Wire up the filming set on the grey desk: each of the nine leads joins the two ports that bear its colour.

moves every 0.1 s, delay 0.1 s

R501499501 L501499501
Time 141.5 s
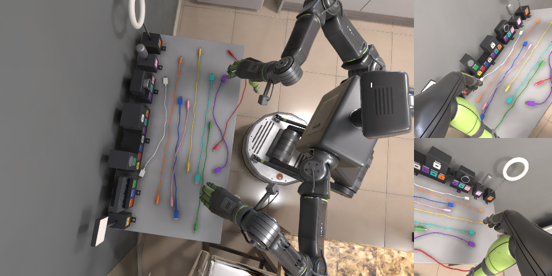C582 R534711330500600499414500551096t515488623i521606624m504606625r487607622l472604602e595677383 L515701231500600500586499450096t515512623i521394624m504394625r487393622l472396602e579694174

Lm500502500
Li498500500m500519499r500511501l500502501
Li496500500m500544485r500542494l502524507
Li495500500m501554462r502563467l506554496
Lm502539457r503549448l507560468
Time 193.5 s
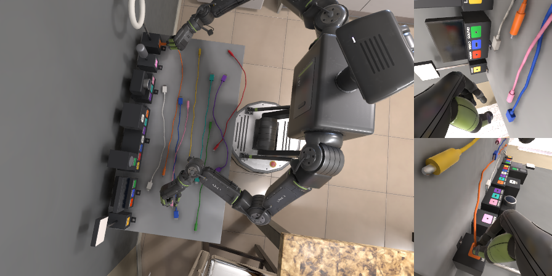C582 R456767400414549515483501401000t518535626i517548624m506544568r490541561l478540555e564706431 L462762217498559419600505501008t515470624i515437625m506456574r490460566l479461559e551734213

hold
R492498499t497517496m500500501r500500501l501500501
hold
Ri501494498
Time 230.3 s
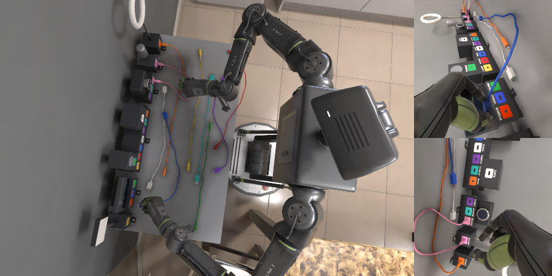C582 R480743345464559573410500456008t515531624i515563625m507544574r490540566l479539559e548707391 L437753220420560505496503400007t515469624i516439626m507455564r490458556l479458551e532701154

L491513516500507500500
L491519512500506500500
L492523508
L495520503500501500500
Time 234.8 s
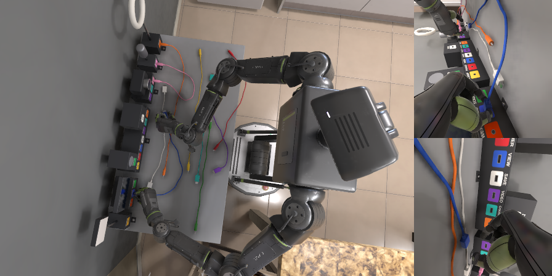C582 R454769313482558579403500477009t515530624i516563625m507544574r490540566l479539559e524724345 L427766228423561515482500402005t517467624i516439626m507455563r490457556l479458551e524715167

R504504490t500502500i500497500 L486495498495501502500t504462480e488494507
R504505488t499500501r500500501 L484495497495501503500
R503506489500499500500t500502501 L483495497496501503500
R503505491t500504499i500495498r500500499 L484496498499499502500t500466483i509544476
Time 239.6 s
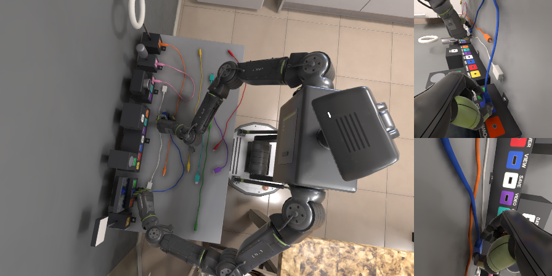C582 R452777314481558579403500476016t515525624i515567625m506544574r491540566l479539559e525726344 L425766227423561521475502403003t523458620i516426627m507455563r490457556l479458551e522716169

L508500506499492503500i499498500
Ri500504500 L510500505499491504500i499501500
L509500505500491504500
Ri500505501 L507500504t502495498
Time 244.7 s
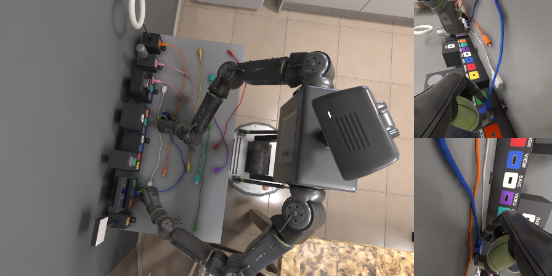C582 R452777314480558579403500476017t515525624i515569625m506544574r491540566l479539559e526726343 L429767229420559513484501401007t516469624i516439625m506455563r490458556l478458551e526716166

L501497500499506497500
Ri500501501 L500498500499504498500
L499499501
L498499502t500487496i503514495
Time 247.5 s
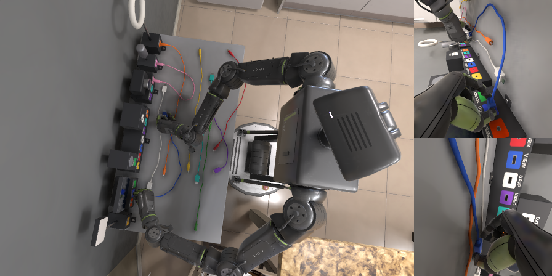C582 R452777314480558579403500476017t515525624i515570626m506544574r491540566l479539559e525726343 L426765228424561524470500405006t524468624i527440625m506455562r490458556l478458551e522717170

L491502501t499461480i498538478
Ri500498499 L490500501500499502500t500465483i502536480
Lt500470487i504533484
Ri500498499 L492499500t499475489i504530486
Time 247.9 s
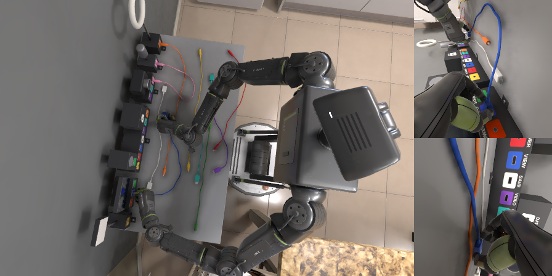C582 R452777314480558579403500476017t515525624i515569625m506544574r491540566l479539559e526726343 L426766228424561524469500405004t519465623i516438625m506455562r490458556l478458551e522718171

Lt499478491i504527489
Lt499481493i503524491
Rt500504500i500497500 L495498500t499491498i501512497e498497500
R499500501 L500497501t501500500i501500500
Rt501504500 L503495501t501502500i501498500
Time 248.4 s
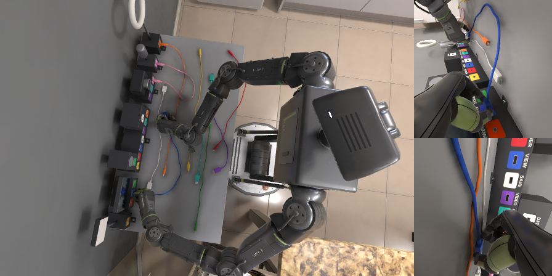C582 R452777314481558579403500476013t514527624i515566625m506544574r491540566l479539559e526726343 L426766228424560524470499405006t519467624i516436626m506455562r490458556l478458551e522717170

R501500501t501504500i500497500 L505491501t500504500i501496500
Rt501504500i500498501 L508482501t498506500i500495499m500501503r500501502l500501502
Rt501504500i500498501 L512474501500499500500t496507501i499497500m500502507r500501504l500501503
Rt501501500 L514472500500495500500t497504501m500502507r500503505l501502506
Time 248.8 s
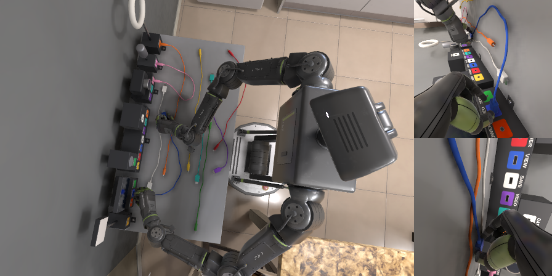C582 R452777314481558579403500476009t514530624i515564626m506544574r491540566l479539559e526726343 L429760228423560523471499404014t518473624i516431625m506456566r490459558l478459553e525714165

Rt501505499i501495499m500500499r500500499 L515476501500490500500i499500500m500500506r500501506l500501504
R501499501t502510497i502490496m500500497r500500497l500500498 L513483502500488500500t499500500m500500502l500500503
R501497501t502513496i503486495l501500497 L510490502500490501500t499500500m500500502r500499503l500500502
R501495501i502488496m500500497r500500497 L508493502500491501500m500500502r500500502
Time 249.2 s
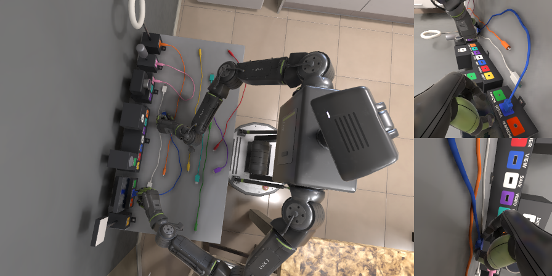C582 R452777314481558579403500476006t515532624i516562625m506544572r491540564l479539558e526726344 L434753227420560511486499401016t516475624i515431625m506457571r490460564l478460557e529706158

R501494501t501509498i501492498m500500497r500500497l501501497 L508494502500491500500m500500502r500500502e500485494
R501493500t500505499i500495499m500500497 L508495503501493500500m500500502l501500501e500487495
R501492500m500500497r499500497l500500498 L507496503501494500500m500499502e500492497
R502491499m500500497r499501498l500500498 L507497503500494500500l500501501
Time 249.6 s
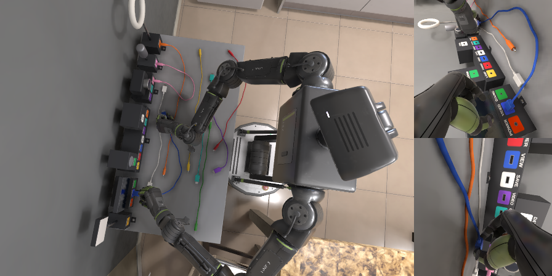C582 R452775314481558579403500476007t515532624i516563625m506544568r490540560l479540555e525725344 L437751227420559502497499400016t515475624i515431625m506457574r490460566l479460559e529700155

R502491499m500500497l500501498 L506497502500494500500l500501501
R501492499 L506498502500494499500
R501492500r500501499 L506498502500495500500
R501491499 L509498503500492500500
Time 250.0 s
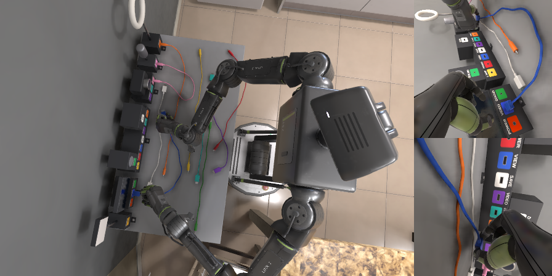C582 R452771314481558579403500476007t515532624i516563625m506544565r490541559l479541553e525724345 L439750227420560495506500400016t515475624i515431625m506456574r490460566l479461560e532704155

R502490499 L513498504499487500500
R502491500 L517497504499483500500
R501495501 L520498503499482500500
L521500502500483501500
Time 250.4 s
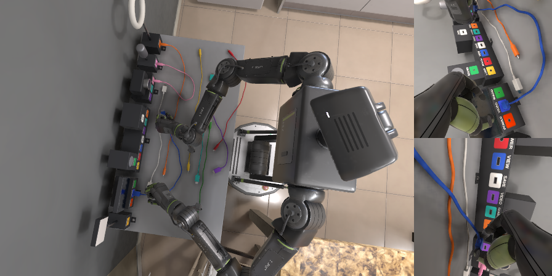C582 R453769313481558579403500476007t515532624i516563625m506544565r490541558l479541553e524723345 L445750228423560477528499404016t515475624i515431625m506456574r490460566l479461560e536714157

L522502502500486501500
L519502502499490501500
L513501502499494501500
L508500502500496500500
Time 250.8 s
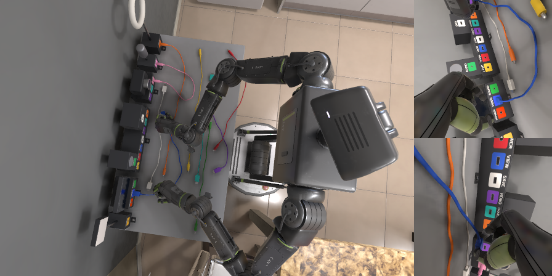C582 R452769313481558579403500476007t515532624i516563625m506544565r490541558l479541553e524723345 L453751227427559465544500410016t515475624i515431625m506456574r490460566l479461560e540720159

hold
hold
hold
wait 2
R503498500 L501500501
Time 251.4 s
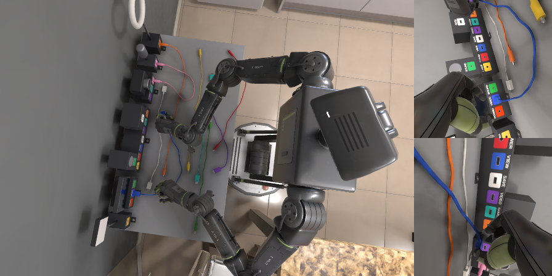C582 R452769313481558579403500476007t515532624i516563625m506544565r490541558l479541553e524723345 L453751227428559464545500411016t515475624i515431625m506456574r490460566l479461560e540721159

L501500502
R503498501 Le498497499
hold
R501499501
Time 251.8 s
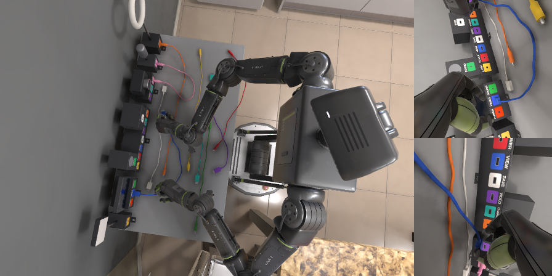C582 R453768313481558579403500476007t515532624i516563625m506544565r490541558l479541553e524723345 L453751228428559464545500411016t515475624i515431625m506456574r490460566l479461560e540720159

Rt501506498
R501495500t501507498
R501490498500498500500m500500499r500501499
R500484495500495500500
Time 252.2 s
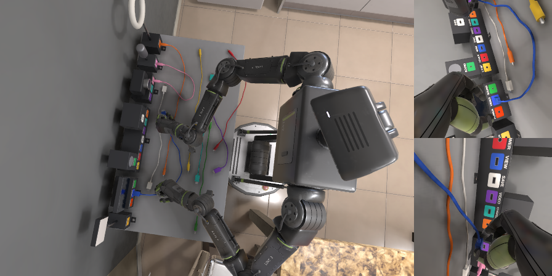C582 R453767313480558579403500475007t515532624i516563625m506544565r490542558l479541553e524723346 L453751228428559464545500411016t515475624i515431625m506456574r490460566l479461560e540720159

R500478492500491500500
R500476488500488500500e495487510
R500478484499485500500e495487511
R500481481499483501500e497489511
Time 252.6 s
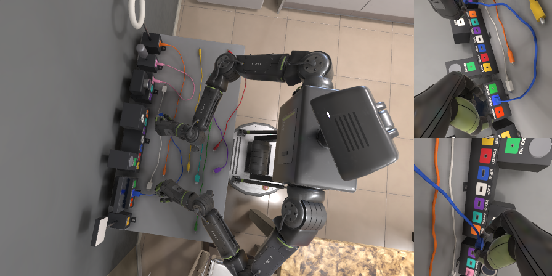C582 R452758307467559574409500459007t515532624i515563625m506544564r490542558l479541553e522718350 L453751228428559464545500411016t515475624i515431625m506456574r490460566l479461560e540720159

R501484481500482501500
R500486482500482500500
R499488482499482500500
R498491482499482500500
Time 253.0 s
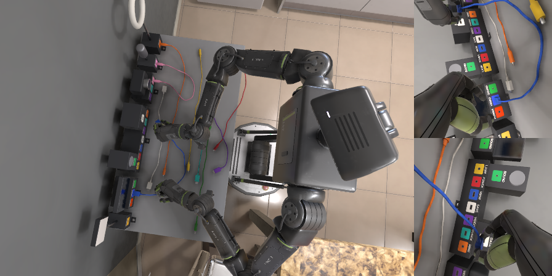C582 R451752298448559562423500436007t515532624i515563625m506544564r490542558l479541553e522715354 L453751228428559464545500411016t515475624i515431625m506456574r490460566l479461560e540720159

R497494482500482500500
R496498482500482500500
R496501483499482501500i501493498
R495504483499482501500t501507498m500501499r500501499l500501499e499493506
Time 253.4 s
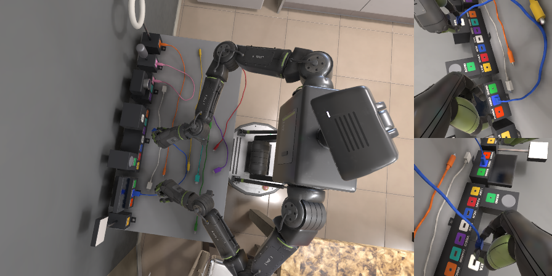C582 R448751289433559546443499418007t515532624i516563625m506544564r490542558l479541553e522712357 L453751227428559464545500411016t515475624i515431625m506456574r490460566l479461560e540720159

R494506483499482500500i500494498
R492508484499482500500t501508498i501493498
R492510484499482500500t501509498i501491498
R492512484499483500500t502511497i502489497
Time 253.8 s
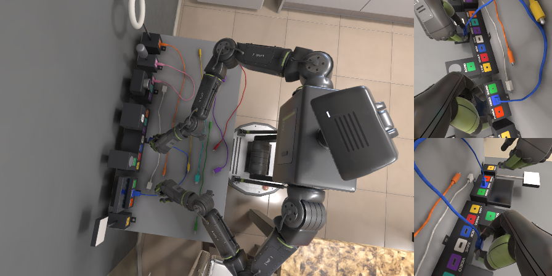C582 R444755281423559526467499406007t515532624i515563625m507545564r490543557l478542552e521710358 L453751228428559464545500411016t515475624i515431625m506456574r490460566l479461560e540720159

R492515485499484500500t502512496i502488496m500500499r499500499
R492519490499488500500t501514496i502486496l500500499
R492522496500493500500t501515495i502486495
R494520499500497500500t501512497i502489497
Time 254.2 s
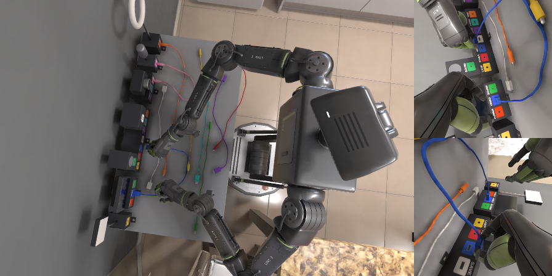C582 R439764276420559512484499401006t515533624i515563625m507545563r490543556l478542551e520710354 L453751228428559464545500411016t515475624i515431625m506456574r490460566l479461560e540720159

R497515500t501506498i501494498
R499507501
R501502501m500500501r500500501l500500501
hold
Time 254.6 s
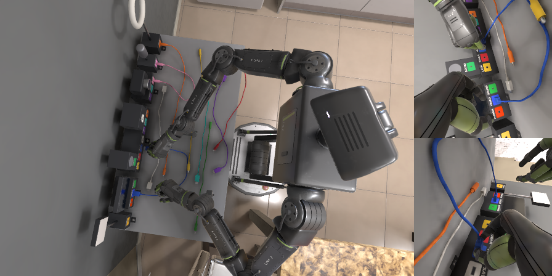C582 R438768276420559511485498401007t515532624i515563625m507545563r490543556l478542551e520713353 L453751228428559464545500411016t515475624i515431625m506456574r490460566l479461560e540720159

Ri501494499
hold
hold
hold
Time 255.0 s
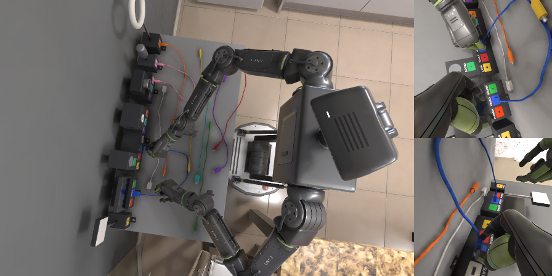C582 R438768276420559511485498401007t515533624i516563626m507545563r490543557l478542552e520713353 L453751228428559464545500411016t515475624i515431625m506456574r490460566l479461560e540720159

R497499500499497499500
R494499501499495499500t501508498i501491497
R493498502r500500499
R495499502t501509498l501500499
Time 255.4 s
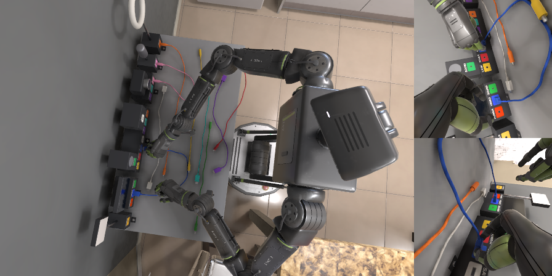C582 R436768276420560507489498401007t515532624i516563625m507545563r490543557l478542552e519710352 L453751228428559464545500411016t515475624i515431625m506456574r490460566l479461560e540720159

R496499502501499500500m500500499
R497498502i501492498
R497498503t500510497i501491498
Rt500512496i502488497
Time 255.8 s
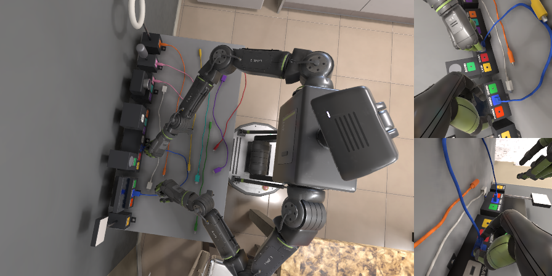C582 R435768276420560507491498400006t516533624i515563625m507545563r490543556l478542551e518709351 L453751227428559464545500411016t515475624i515431625m506456574r490460566l479461560e540720159

Rt500514496i502486496
Rt500515495i502483495
R498499502501500500500t501519493i503480492
R495499504502500502500t501520493i504479492
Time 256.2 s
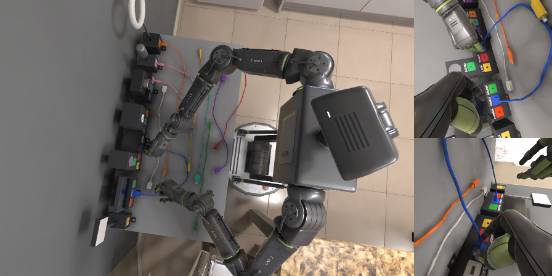C582 R435768276420560506491499400005t516533624i515563625m507545562r490543556l478542551e518708351 L453751228428559464545500411016t515475624i515431625m506456574r490460566l479461560e540720159

R492499506503499503500t501519493i504480493
R490499508504499502500t500521492i503480492
R486499509504500501500
R484499510504500501500i502479492
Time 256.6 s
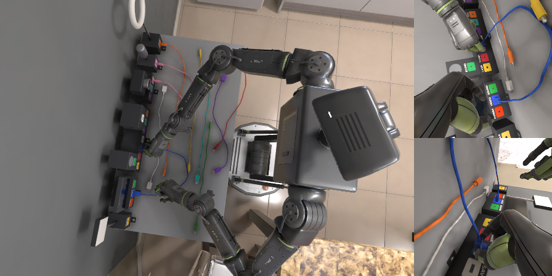C582 R433768276419558507494503400005t517534623i515563625m507545562r490543556l478542551e516706349 L454751227428559464545500411016t515475624i515431625m506456574r490460566l479461560e539720159

R483499512504501502500t500522491i504475490
R486499509t501525490i505472489
R489499508499502501500t500525490i505471488
R495500504496503500500t500526489i505470487
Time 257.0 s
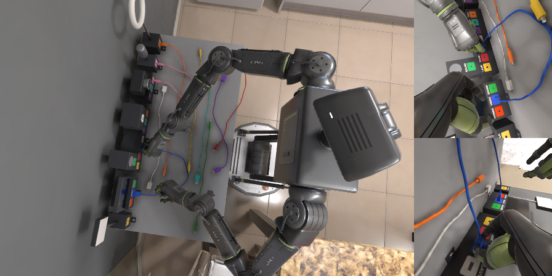C582 R432768277419558507495504400004t519535623i517563625m507545562r490543556l478542551e516705348 L454751227428559464545500411016t515475624i515431625m506456574r490460566l479461560e539720159

R502500500494504500500 L499500501
R502500499t500526489
Rt501525489i504472488
Rt502524490i504475490
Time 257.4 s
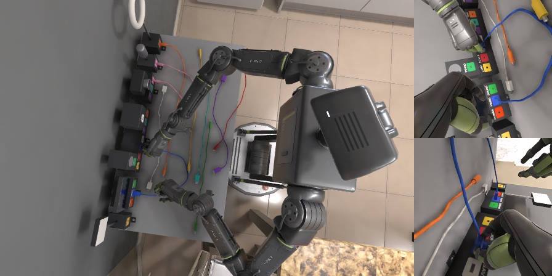C582 R433768276419558507491499400005t517534623i516563625m507545562r490543556l478542551e518709350 L453751228428559464545500411016t515475624i515431625m506456574r490460566l479461560e539720159

R500499501t502522491i503476491
Rt501517494i502482494
R500498500t501506498i502494498
R500497499t500499500i501501500
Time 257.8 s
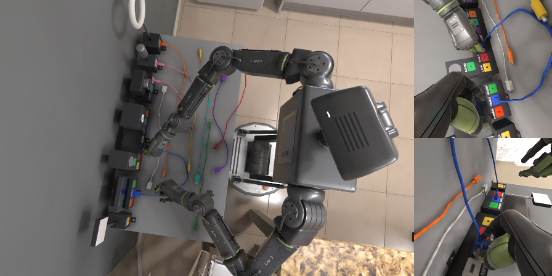C582 R433768276419558507491499400006t517533624i516563625m507545562r490543556l478542551e518709350 L453751227428559464545500411016t515475624i515431625m506456574r490460566l479461560e540720159

R502493499t500497500i501503500
R505488499
R509479499499501500500
R513475500499503500500t499498500i499499500m500500501r500500501l500500501
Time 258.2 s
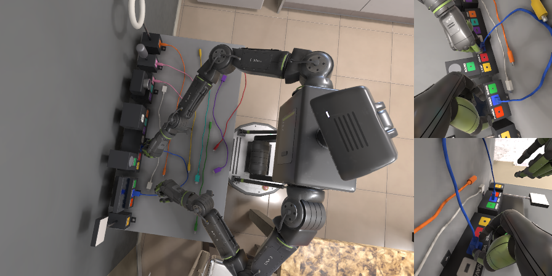C582 R434764275419558507491499400010t517530624i517566625m507545562r490543556l478542551e517707352 L453751227428559464545500411016t515475624i515431625m506456574r490460566l479461560e540720159

R514478502499507499500i499500500m500499505r500499502l500498504
R514486504498512497500t499497500i499500500m500498507r500498506l500499503
R513492505497515497500t499498500i499501500m500498508r500499504l501498505e503507501
R511496505497516497500t499499500m500500506l500500503e503510497
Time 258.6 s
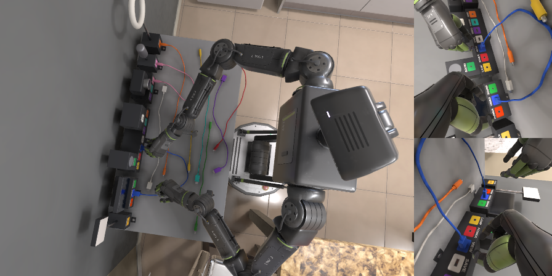C582 R440757277423561518475496403012t516527624i516566625m507543570r490541561l478540555e519707355 L453751227428559464545500411016t515475624i515431625m506456574r490460566l479461560e540720159

R510498506497516497500r500500502l500500503
R511500506497517497500
R510501506497517497500m500500502r500500502l501500502
R510502506497517496500r500500502
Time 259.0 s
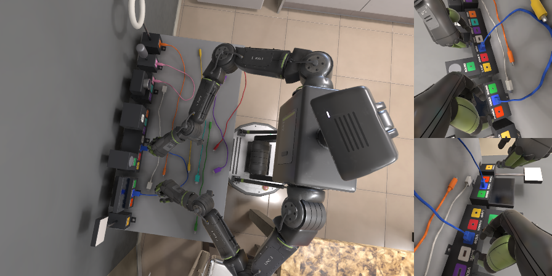C582 R444757280432566533452494413013t516527624i515566625m507543573r490541563l478540558e521713353 L453751227428559464545500411016t515475624i515431625m506456574r490460566l479461560e540720159

R510502507497517496500r500500502
R510501506497517497500r500500502l500499501
R509502507497518497500
R509502507497517496500r500499501e499506486
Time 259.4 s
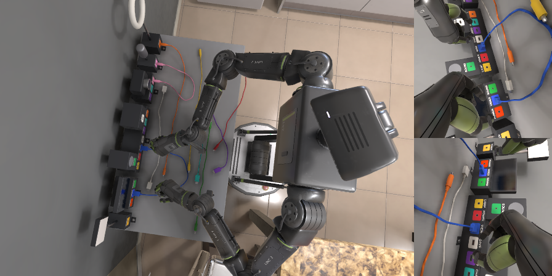C582 R449759283446571545431493428013t516527624i515566625m507543574r490541565l478539560e521718348 L453751227428559464545500411016t515475624i515431625m506456574r490460566l479461560e540720159

R509502507498517497500e499504487
R509502507498517497500e499505486
R509504507497516497500
R509504507497516496500
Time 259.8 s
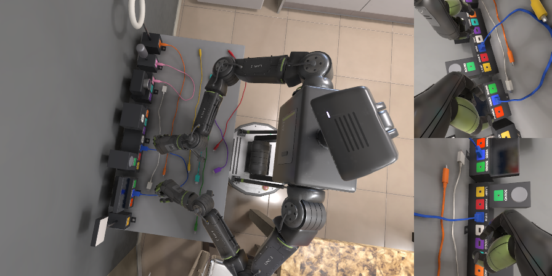C582 R453761286462576554415495448013t516527624i515566625m507543574r490540566l478539560e521720343 L453751227428559464545500411016t515475624i515431625m506456574r490460566l479461560e540720159

R508504507497516497500
R508506506498515497500
R508509507498515497500
R508510507497515497500
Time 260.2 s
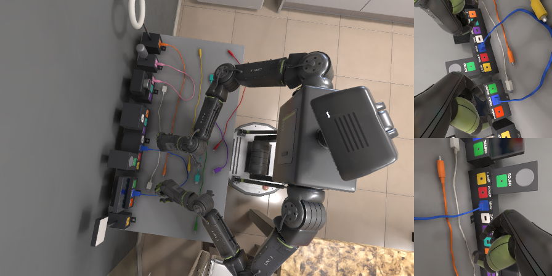C582 R457764289479579557405497469013t516527624i515566625m507543574r490540566l478539560e522723338 L453751227428559464545500411016t515475624i515431625m506456574r490460566l479461560e540720159

R507511507498514497500
R506510505498511498500
R505507504499508499500
R503504503499505499500
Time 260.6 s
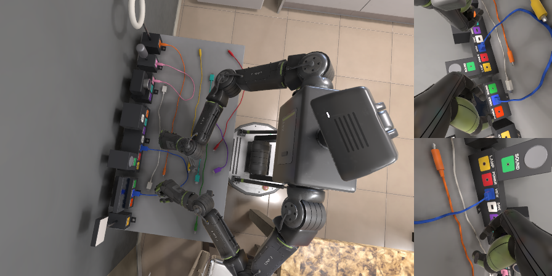C582 R460769291492581557401500486013t516527624i515566625m507543574r490540566l478539560e524726334 L453751227428559464545500411016t515475624i515431625m506456574r490460566l479461560e540720159

hold
hold
hold
R501503500t499503500i500496500
R501507500
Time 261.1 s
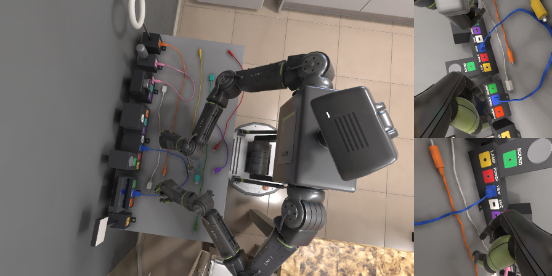C582 R460770291494582557401500488013t516527624i515566625m507543574r490540566l478539560e524726334 L453751227428559464545500411016t515475624i515431625m506456574r490460566l479461560e540720159

R501512501t500503500i500496500
R501514501t500501500l501500500e501501497
R502512500t501505499i501494498m500500498r500501498l501500498
R501508501t500499500i500499500m499500500r500501500l501500500
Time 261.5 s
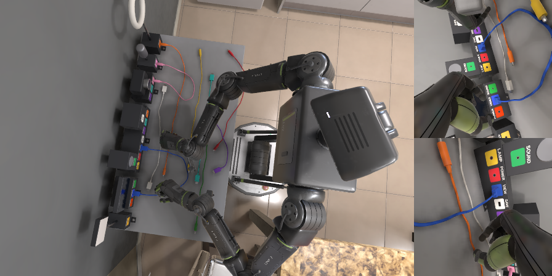C582 R460775291494582557401501488007t515530624i516562625m507543574r490540566l479539560e525727333 L453751227428559464545500411016t515475624i515431625m506456574r490460566l479461560e540720159

R501504501t500503499i500496499m500500499r500500499l500500499
Rt500505499i500494499m500500497r500500497l500500498
Rl501500497
Rt501504499i501496499m500500497r500500497l501501497
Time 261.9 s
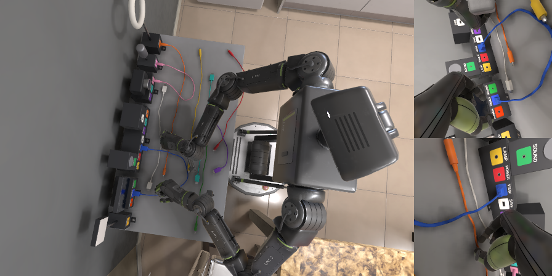C582 R460777291493582557401500488000t515535623i516556624m507543572r490540563l479539557e525728333 L453751227428559464545500411016t515475624i515431625m506456574r490460566l479461560e540720159

Rt500499502i500501502m500500503r500500503l500500503
Rt499499502i499501502r500500504
Rt499500502i500500502
Rt499504500i500497500
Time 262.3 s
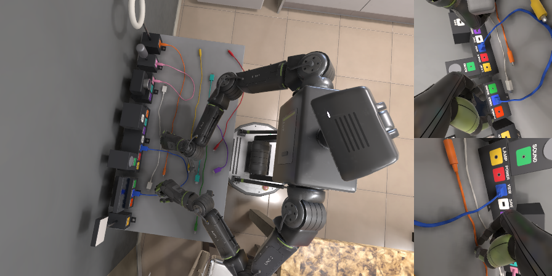C582 R460777291493582557401500488000t515536624i516554625m507543573r490540565l479539559e525728333 L453751227428559464545500411016t515475624i515431625m506456574r490460566l479461560e540720159

Rt500506500i501496500
Rt500506500i501495499
Rt501505500
Rt500507500i500496499
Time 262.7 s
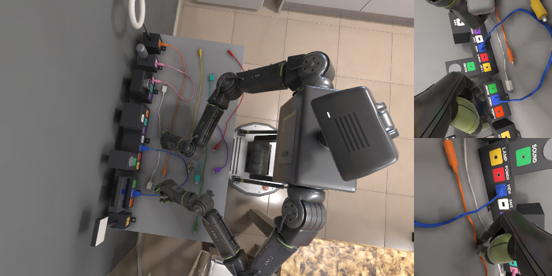C582 R460777291493582557401500488000t515539625i517551626m507543574r490540566l479539560e525727333 L453751227428559464545500411016t515475624i515431625m506456574r490460566l479461560e540720159

Rt500507499
Rt501505498
Rt501511496i502490496m500500498r500500498l500500498
Rt501513496i502488496m500500497r500500497l501500497
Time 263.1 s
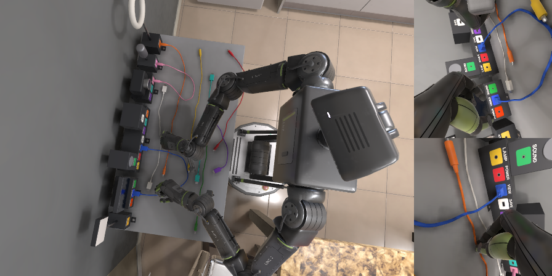C582 R460777291493582557401500488000t514541625i517551626m507543574r490540566l479539560e525727333 L453751227428559464545500411016t515475624i515431625m506456574r490460566l479461560e540720159

Rm500500497r500500497
R502498506t502512496m500500497r500500497l501501497
R503496511m500500497r500500497
R507494520499503500500t502511496i502490496m500500497r500500497l500500498
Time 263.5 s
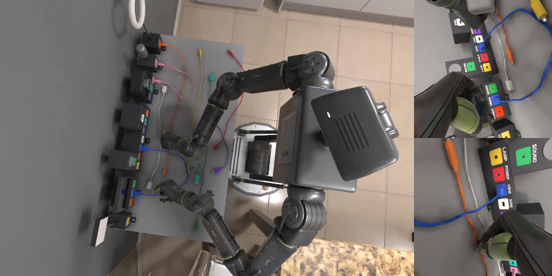C582 R460776292494582557401500488000t513542625i517551626m507543570r490540562l479540556e525728335 L453751227428559464545500411016t515475624i515431625m506456574r490460566l479461560e540720159

R512494526499505500500t502508498i501492498m500500497r500500497l500500498
R515495529499506500500t502509497i501491497r500501498l500501498
R516496530499506500500t503510497m500501498
R518497530498506500500t502504499i500498500m500501500r500501500l500501500
